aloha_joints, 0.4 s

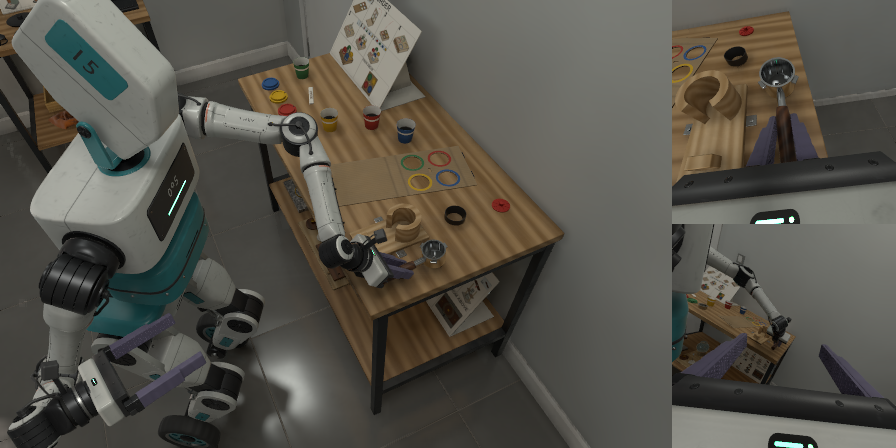R joints -25 10 78 140 -50 95 -60, 241 -281 280, 66 75 -7, 73 -62 29, 128. L joints 84 5 -111 72 -134 82 113, 635 96 35, 60 38 -70, 54 -84 0, 24. Torso joints 302. Base. Camera 620 -649 1104, -13 63 -77, 99 15 -4
[1.472, 0.083, -1.930, 1.258, -2.337, 1.434, 1.977, 0.19, -0.445, 0.172, 1.356, 2.452, -0.866, 1.655, -1.055, 1.00, 0.302, 0.000, 0.000, 0.000]

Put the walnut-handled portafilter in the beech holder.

[1.629, 0.234, -1.890, 1.540, -2.260, 1.554, 1.992, 0.00, -0.445, 0.165, 1.353, 2.450, -0.870, 1.660, -1.063, 1.00, 0.304, 0.000, 0.000, 0.000]
